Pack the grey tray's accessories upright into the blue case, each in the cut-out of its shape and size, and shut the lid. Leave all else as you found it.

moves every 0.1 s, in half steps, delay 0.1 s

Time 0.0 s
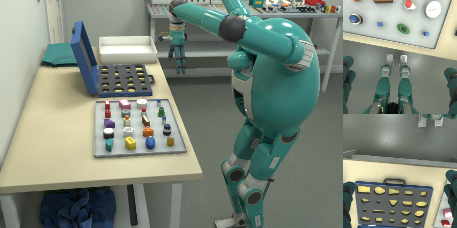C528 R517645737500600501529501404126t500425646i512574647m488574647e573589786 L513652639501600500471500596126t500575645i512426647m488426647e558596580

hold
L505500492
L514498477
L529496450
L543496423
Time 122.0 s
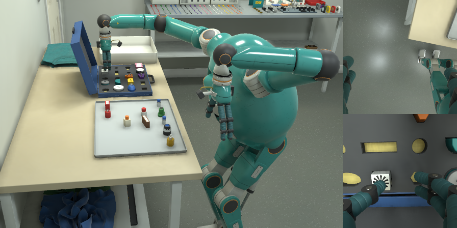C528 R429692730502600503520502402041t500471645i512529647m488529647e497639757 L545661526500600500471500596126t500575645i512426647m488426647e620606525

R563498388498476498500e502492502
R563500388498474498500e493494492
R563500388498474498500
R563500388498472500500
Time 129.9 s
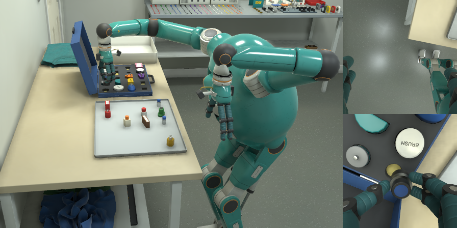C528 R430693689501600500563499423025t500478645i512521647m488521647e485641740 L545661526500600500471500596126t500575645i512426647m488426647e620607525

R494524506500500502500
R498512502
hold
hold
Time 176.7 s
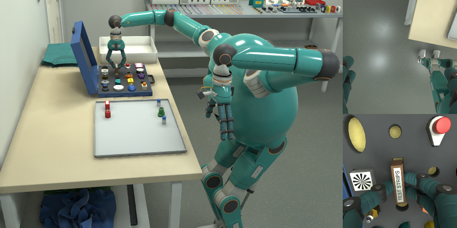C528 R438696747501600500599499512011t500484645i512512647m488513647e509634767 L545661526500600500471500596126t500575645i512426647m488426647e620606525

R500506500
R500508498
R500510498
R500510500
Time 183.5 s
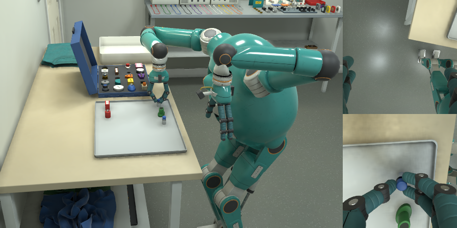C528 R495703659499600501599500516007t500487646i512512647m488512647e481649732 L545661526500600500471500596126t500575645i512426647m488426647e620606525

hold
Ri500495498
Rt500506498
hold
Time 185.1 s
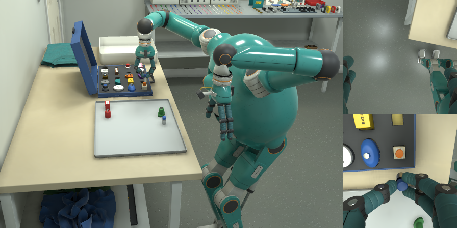C528 R475684694500600501599499515005t500489645i512511646m488511646e506631763 L545661526500600500471500596126t500575645i512426647m488426647e620606525

R435500611
R435498611
R435500611
R437500610502498500500
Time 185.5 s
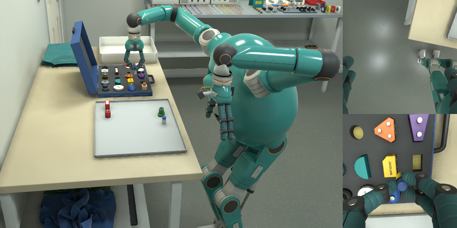C528 R461684718501600501599499515005t500489645i512511646m488511646e515627769 L545661526500600500471500596126t500575645i512426647m488426647e620606525

R437500610
R435500611
R435504611500500500500e485508493
R437512608
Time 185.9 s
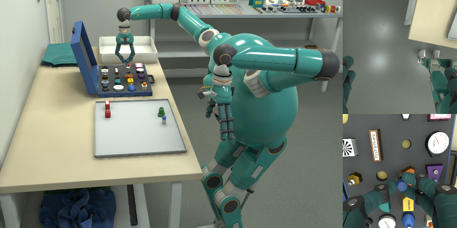C528 R447684742502600501599498516005t500489645i512511646m488511646e515628769 L545661526500600500471500596126t500575645i512426647m488426647e620606525

R441518602502500500500
R451532583
R464542559
R478542534
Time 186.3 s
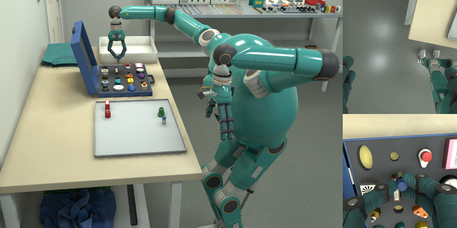C528 R437688760503600500599497516005t500489645i512511646m488511646e509632767 L545661526500600500471500596126t500575645i512426647m488426647e620607525

R489534513
R496518502
hold
hold
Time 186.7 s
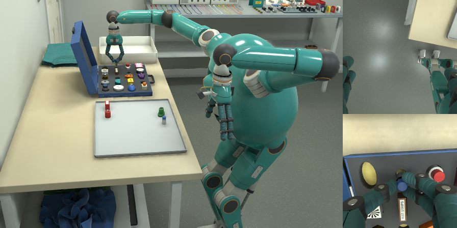C528 R434695765503600501599497516005t500489645i512511646m488511646e507636765 L545661526500600500471500596126t500575645i512426647m488426647e620607525

hold
R500504500
R500508500502500500500
R500510498
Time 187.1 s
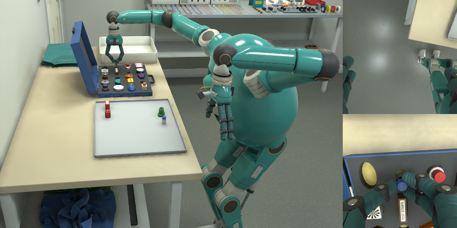C528 R434695765503600501599497516005t500489645i512511646m488511646e507636765 L545661526500600500471500596126t500575645i512426647m488426647e620607525

R500510498
R500510500
R500510500
R500510500
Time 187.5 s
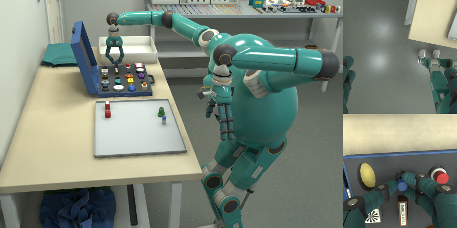C528 R434698765503600502599497516005t500489645i512511646m488511646e507637765 L545661526500600500471500596126t500575645i512426647m488426647e620607525

R500510500
R500510500
R500510500
R500510500
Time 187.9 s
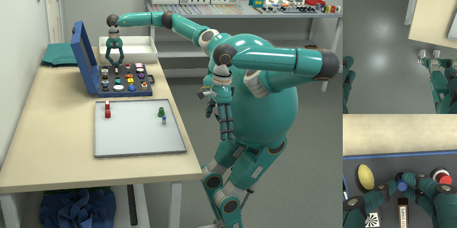C528 R434700765503600502599497516005t500489645i512511646m488511646e507637765 L545661526500600500471500596126t500575645i512426647m488426647e620607525

R500510500
hold
hold
hold
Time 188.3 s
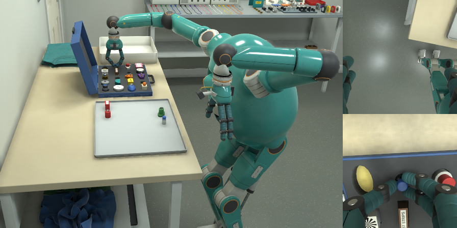C528 R434701765503600502599497516005t500489645i512511646m488511646e507638765 L545661526500600500471500596126t500575645i512426647m488426647e620607525

Rt500503499i500497499m500498500
Rt500500501i500499500m500499500
Rt500498500i500502500m500501500
Rt500497500i500503500m500503500
Rt500496499i500504500m500504500
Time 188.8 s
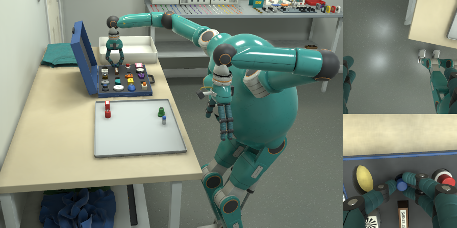C528 R434701765503600502599497516008t500487646i512512647m488512647e507638765 L545661526500600500471500596126t500575645i512426647m488426647e620607525

Rt500494500i500507500m500507500
Rt500495500i500505500
hold
hold
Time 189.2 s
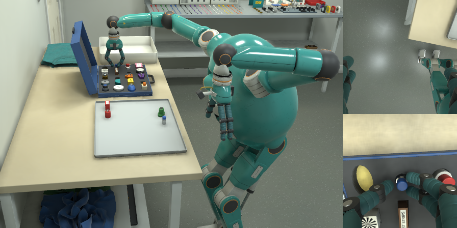C528 R434701765503600502599497516020t500481646i512518647m488518647e507638765 L545661526500600500471500596126t500575645i512426647m488426647e620607525

Rt500499500
R502490500
R502474498
R509462477
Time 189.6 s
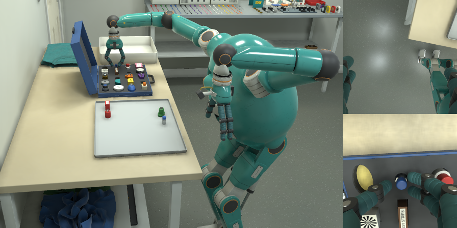C528 R434699765503600502599497516022t500480646i512519647m488519647e507637766 L545661526500600500471500596126t500575645i512426647m488426647e620607525

R524456444
R538464413
R549480394
R552494384
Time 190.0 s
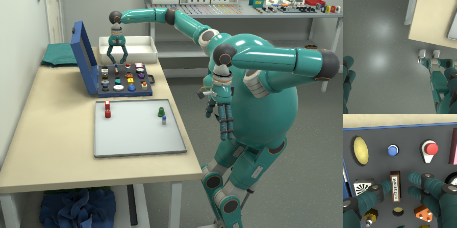C528 R440692751502600503599497516022t500480646i512519647m488519647e510633767 L545661526500600500471500596126t500575645i512426647m488426647e620607525

R554500380
R554500378
R556500378498500500500
R554500380e475508484
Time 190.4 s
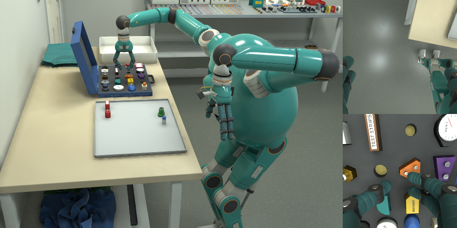C528 R451692726502600503599498516022t500480646i512519647m488519647e512631768 L545661526500600500471500596126t500575645i512426647m488426647e620607525

R554500380e464512476
R554502380e454518469
R554502380498498500500
R554502380
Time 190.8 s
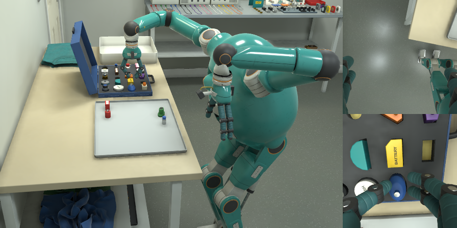C528 R463692700501600503599499516022t500480646i512519647m488519647e505633763 L545661526500600500471500596126t500575645i512426647m488426647e620606525

R554498382
R554500382
R554500380
R554500380e439518400
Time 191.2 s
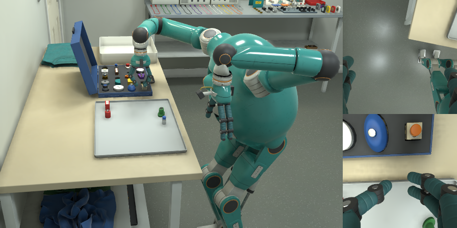C528 R476692671500600502599500517022t500480646i512519647m488519647e487642744 L545661526500600500471500596126t500575645i512426647m488426647e620606525

R554500382498500500500
R554500382
R554500382
R554500380
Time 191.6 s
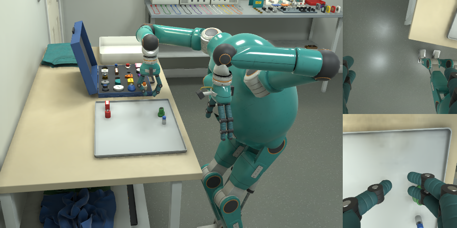C528 R488692646499600502599500517022t500480646i512519647m488519647e477645718 L545661526500600500471500596126t500575645i512426647m488426647e620606524

R554500382
R551502392
R542504409
R529508432
